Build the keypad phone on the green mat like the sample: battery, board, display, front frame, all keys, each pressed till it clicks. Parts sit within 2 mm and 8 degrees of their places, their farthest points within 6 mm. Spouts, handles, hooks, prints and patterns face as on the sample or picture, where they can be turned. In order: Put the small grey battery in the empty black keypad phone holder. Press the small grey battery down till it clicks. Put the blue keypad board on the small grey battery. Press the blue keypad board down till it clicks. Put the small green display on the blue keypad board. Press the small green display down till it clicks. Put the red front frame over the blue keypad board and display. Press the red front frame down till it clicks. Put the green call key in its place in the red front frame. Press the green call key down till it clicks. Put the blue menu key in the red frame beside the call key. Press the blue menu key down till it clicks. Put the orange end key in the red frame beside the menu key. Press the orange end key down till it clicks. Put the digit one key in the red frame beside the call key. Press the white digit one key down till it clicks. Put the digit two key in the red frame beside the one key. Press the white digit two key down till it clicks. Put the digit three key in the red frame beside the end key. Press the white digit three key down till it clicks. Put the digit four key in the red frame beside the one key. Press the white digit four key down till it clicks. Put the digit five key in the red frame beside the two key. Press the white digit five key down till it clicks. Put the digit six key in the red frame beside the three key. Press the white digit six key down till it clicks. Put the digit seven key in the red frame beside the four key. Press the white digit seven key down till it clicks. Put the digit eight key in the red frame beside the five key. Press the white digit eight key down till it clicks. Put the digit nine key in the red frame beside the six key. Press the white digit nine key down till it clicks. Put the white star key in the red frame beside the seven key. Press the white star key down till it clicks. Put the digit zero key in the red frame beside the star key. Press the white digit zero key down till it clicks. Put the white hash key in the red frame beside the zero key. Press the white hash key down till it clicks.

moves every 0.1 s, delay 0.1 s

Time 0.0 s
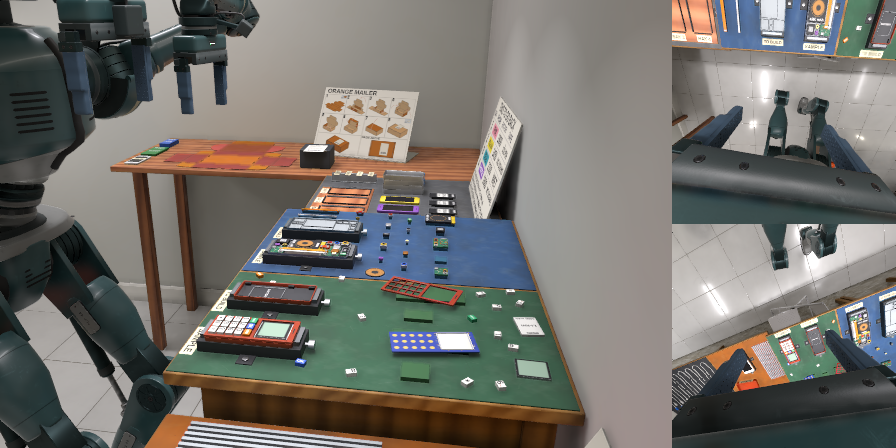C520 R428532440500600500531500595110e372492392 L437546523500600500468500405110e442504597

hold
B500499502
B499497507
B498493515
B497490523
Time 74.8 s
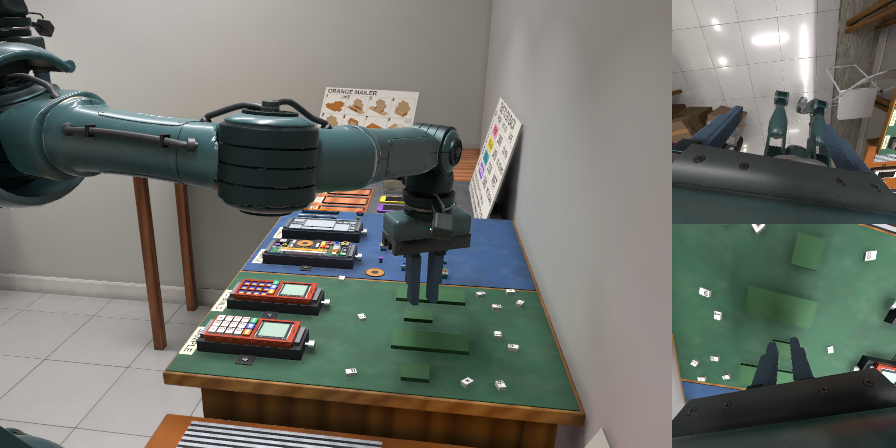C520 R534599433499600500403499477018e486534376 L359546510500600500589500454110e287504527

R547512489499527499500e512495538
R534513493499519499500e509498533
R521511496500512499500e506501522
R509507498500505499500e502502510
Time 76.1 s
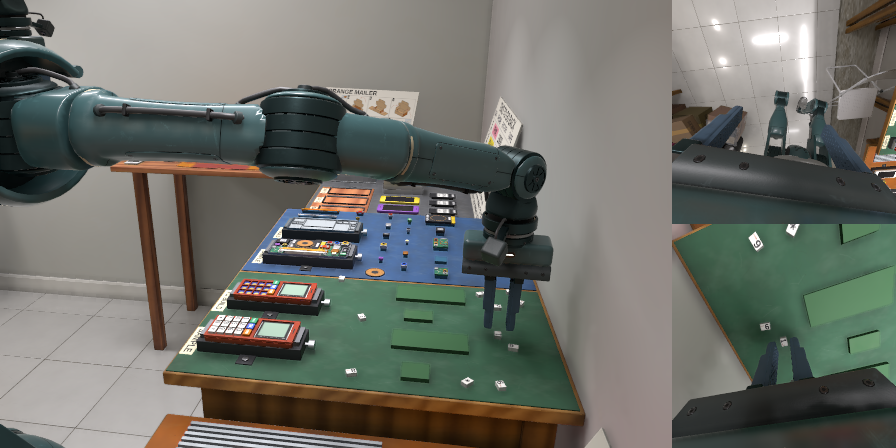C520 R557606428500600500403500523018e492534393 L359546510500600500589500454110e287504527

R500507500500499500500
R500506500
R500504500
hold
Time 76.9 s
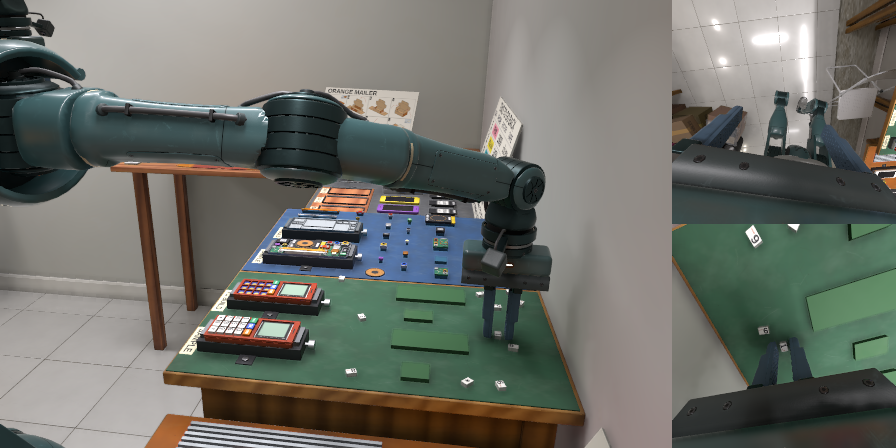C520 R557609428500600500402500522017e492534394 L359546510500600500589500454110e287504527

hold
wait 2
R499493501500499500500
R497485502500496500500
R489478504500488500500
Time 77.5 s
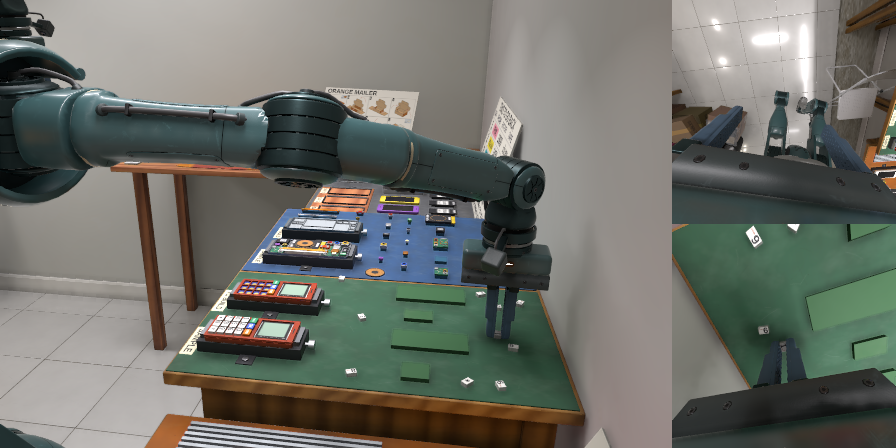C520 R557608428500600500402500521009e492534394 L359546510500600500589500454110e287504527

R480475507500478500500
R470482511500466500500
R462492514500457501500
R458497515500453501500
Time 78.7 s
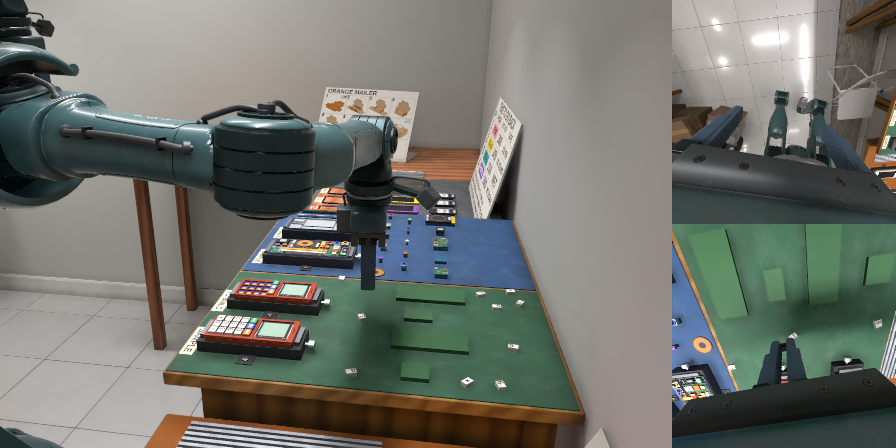C520 R510598444500600500504500400009e485535373 L359546510500600500589500454110e287504527

R456500516501451501500
R456500516501450501500
R457500515500451500500
R461500513500456500500e507495515
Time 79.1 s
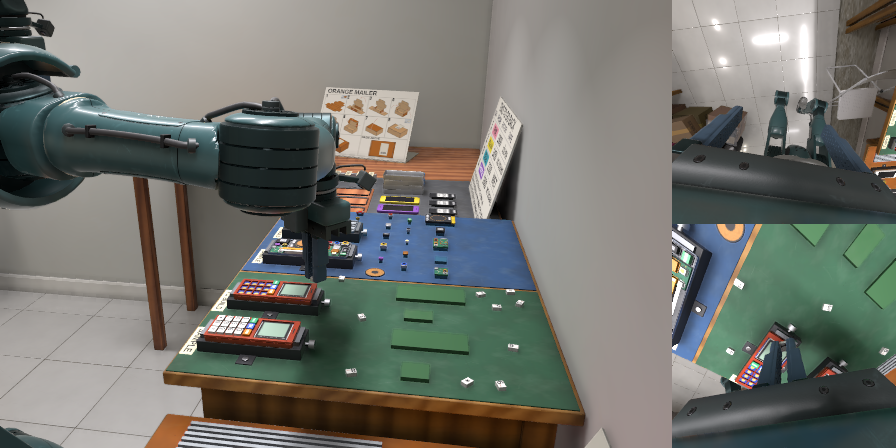C520 R490598450500600500571500430009e486535375 L359546510500600500589500454110e287504527

R467501511500462501500e506493515 Le500498500
R476503508500473501500
R486505506500484500500
R493505502500493500500
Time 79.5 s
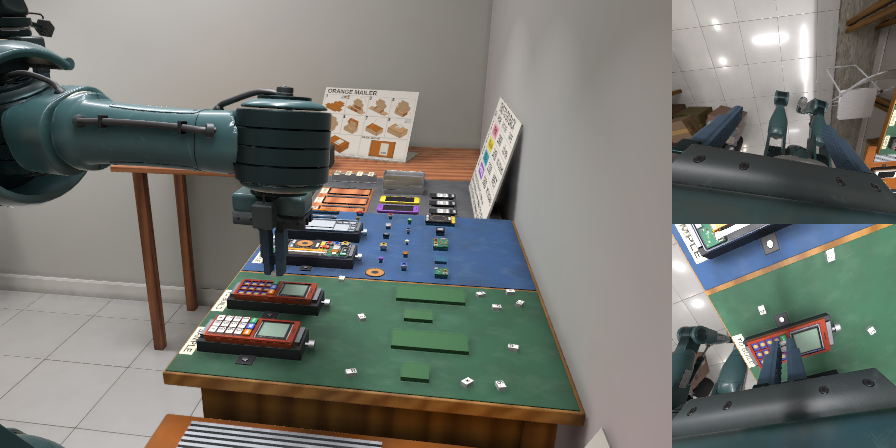C520 R476599455500600500598500480009e488532381 L359546510500600500589500454110e287504527

hold
R500501500
R501501500
R501501500
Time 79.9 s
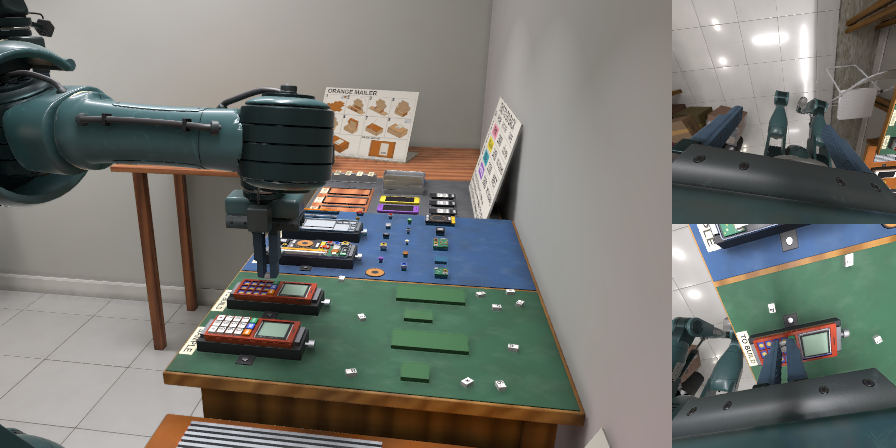C520 R474600456500600500599500486009e489532383 L359546510500600500589500454110e287504527

hold
hold
R500502500
R500503500
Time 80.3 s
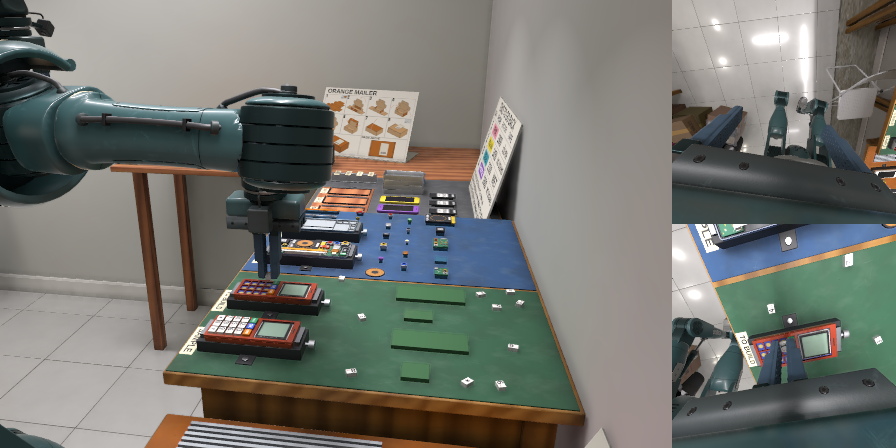C520 R474600456500600500599500486009e489532383 L359546510500600500589500454110e287504527

R500504501
R500504501
R500503500
R500502500500500500505
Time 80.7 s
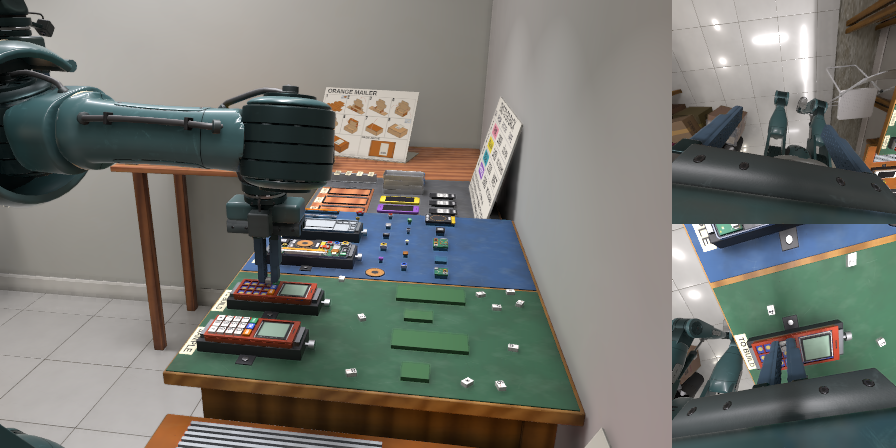C520 R474602456500600500599500486009e489533383 L359546510500600500589500454110e286504527

hold
hold
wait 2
R500498500
R500496500500500500493
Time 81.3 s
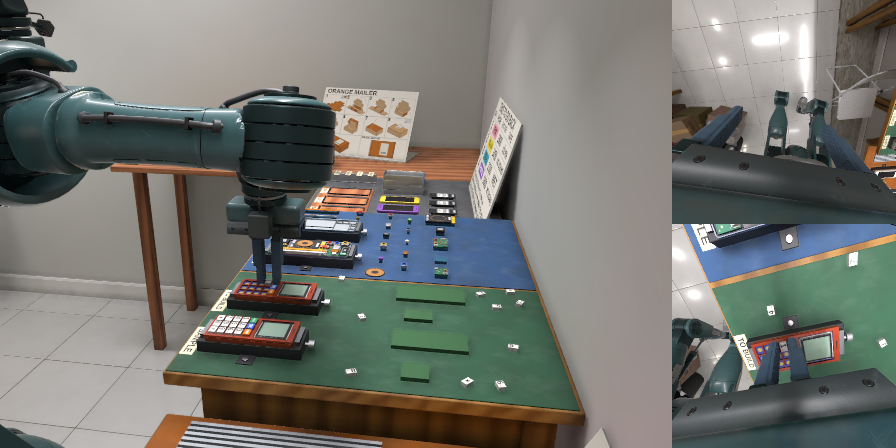C520 R474603456500600500599500486014e489533383 L359546510500600500589500454110e287504527

hold
hold
hold
hold
R501502499
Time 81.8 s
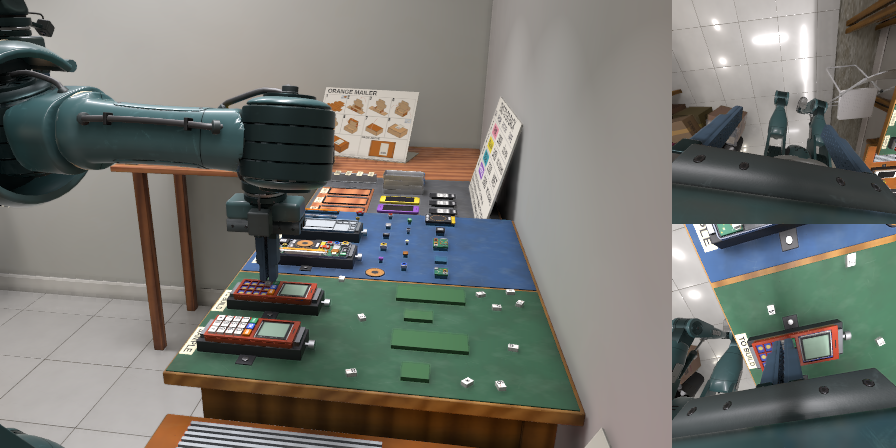C520 R474602456500600500599500486004e489533383 L359546510500600500589500454110e287504527

R501505499
R501507499
R500508499
R501510499
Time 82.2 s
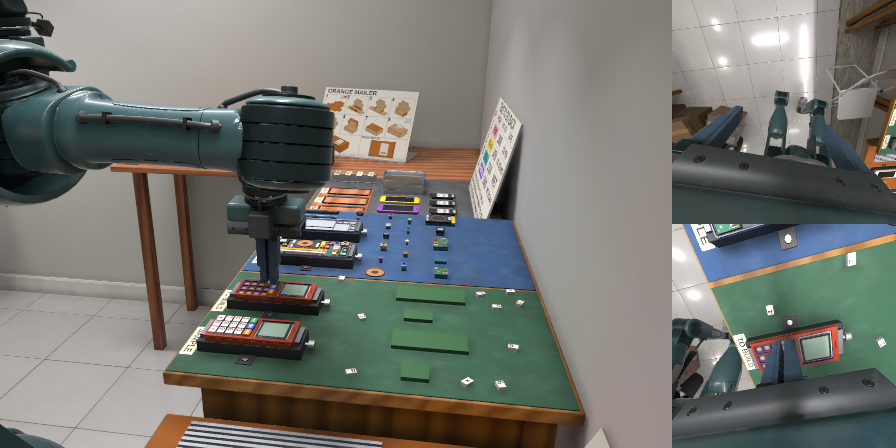C520 R474602456501600500599499486004e489533383 L359546510500600500589500454110e287504527

R500511499
hold
hold
R500504499
R502498500500501501500
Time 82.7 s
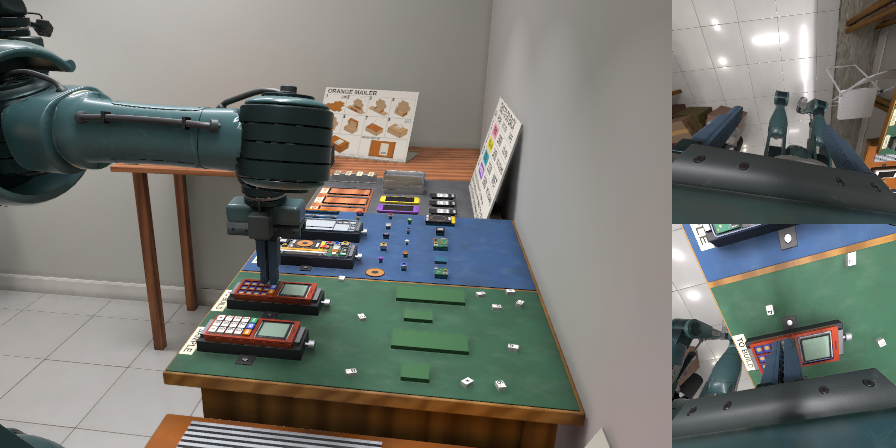C520 R474603456501600500599499486003e489533383 L359546510500600500589500454110e287504527

R511492500500504501500
R522488501501508500515
R536492502502514499500
R550498503503519499500
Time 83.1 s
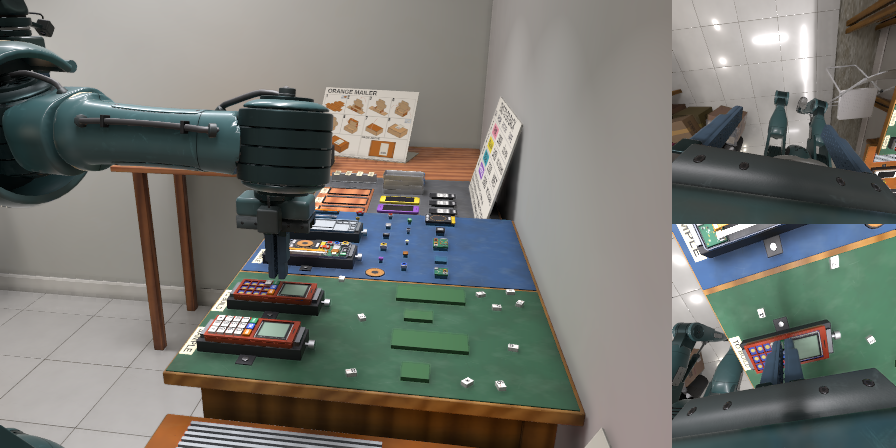C520 R478600456500600500598500482004e488533381 L359546510500600500589500454110e287504527

R559501503504522498500
R563500504505523497500
R565500503505524496500
R566500503505524496500
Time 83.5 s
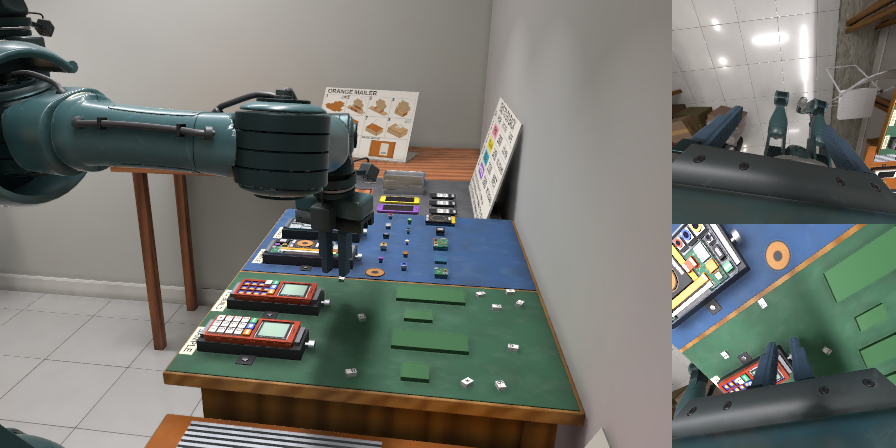C520 R504599457503600506587500450019e488533380 L359546510500600500589500454110e287504527

R567499503504524495500e506494518 Le500501500
R567500503504524494500e507493523
R566499502504524493500e507494527
R563502500503524494500
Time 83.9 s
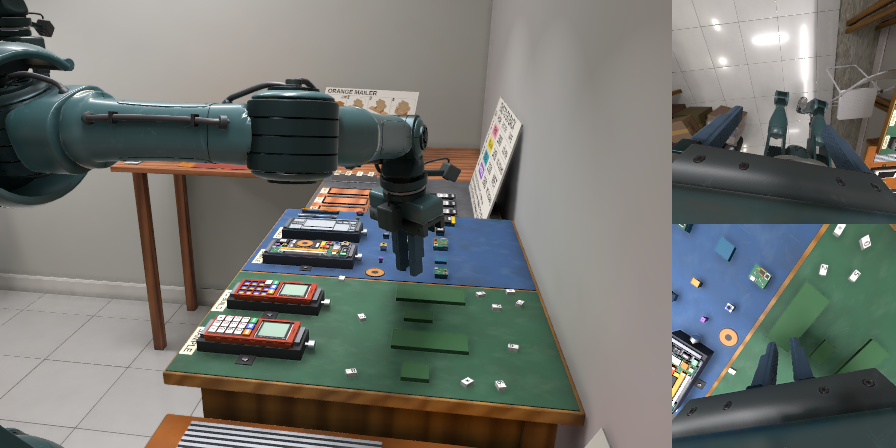C520 R529599459511599510566500425019e490531388 L359546510500600500589500454110e287504527

R555505501503521494500
R543511501502516495500
R527512501501510496500
R514511501500505498500
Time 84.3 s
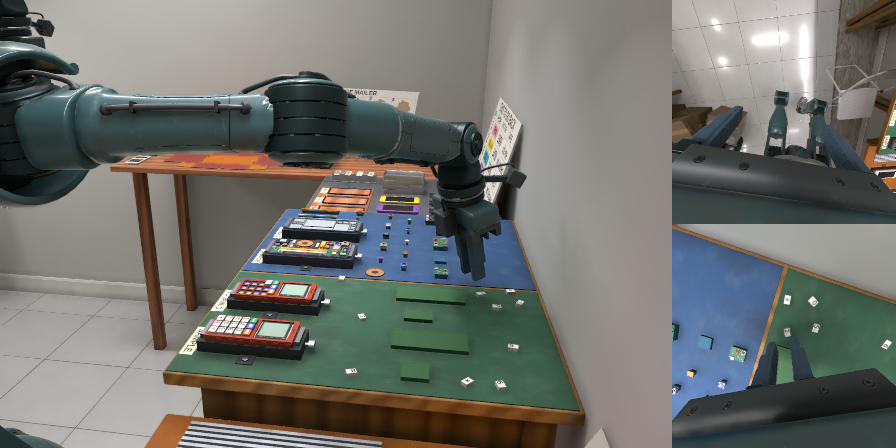C520 R556601459522597509536500407019e493531401 L359546510500600500589500454110e287504527

R506507500500502499500
R502503501
R500502500
hold
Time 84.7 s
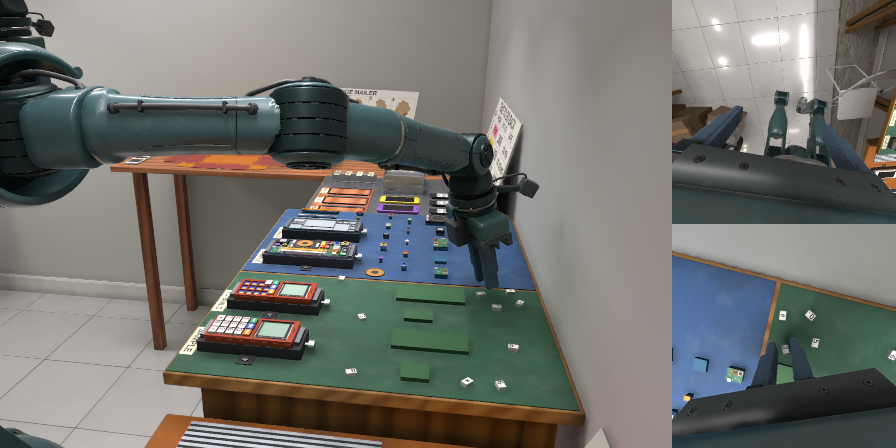C520 R560604459524597508531500405019e493533405 L359546510500600500589500454110e287504527

hold
hold
R499503500
R499505501500499500500
R500507501
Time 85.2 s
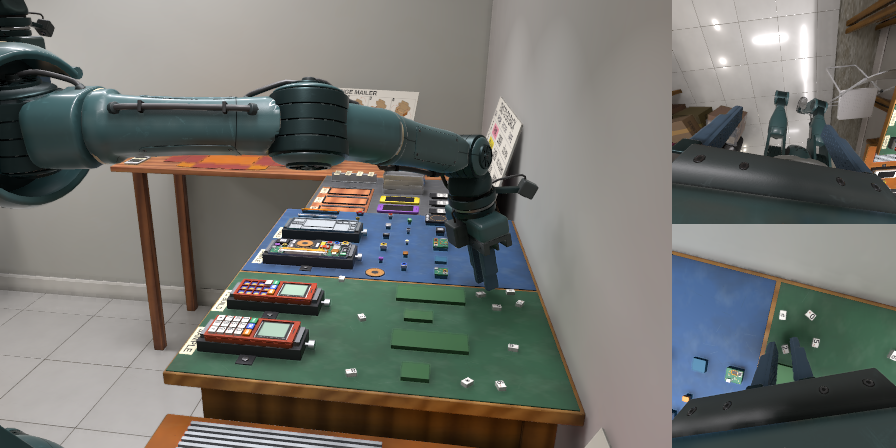C520 R560605459525597508531500405019e493533405 L359546510500600500589500454110e287504527

R500507501
R499506500
R499503500
R500501500
